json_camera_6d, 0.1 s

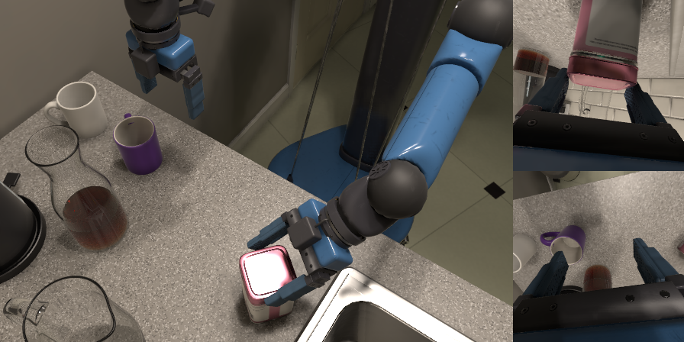R -142 -126 752, 0 58 81, 82 46 -34, 94. L 16 147 662, -73 55 41, 28 78 -56, 81. Camera 745, -1 -58 -81
{"right": {"position": [-0.142, -0.126, 0.752], "rotation": [0.575, -0.666, 0.475, 0.818, 0.465, -0.338], "gripper": 0.094}, "left": {"position": [0.016, 0.147, 0.662], "rotation": [0.626, 0.292, 0.723, 0.281, 0.780, -0.559], "gripper": 0.081}}

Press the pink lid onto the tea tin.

{"right": {"position": [-0.143, -0.123, 0.752], "rotation": [0.575, -0.668, 0.474, 0.818, 0.465, -0.337], "gripper": 0.094}, "left": {"position": [0.016, 0.155, 0.675], "rotation": [0.635, 0.282, 0.719, 0.280, 0.783, -0.555], "gripper": 0.071}}
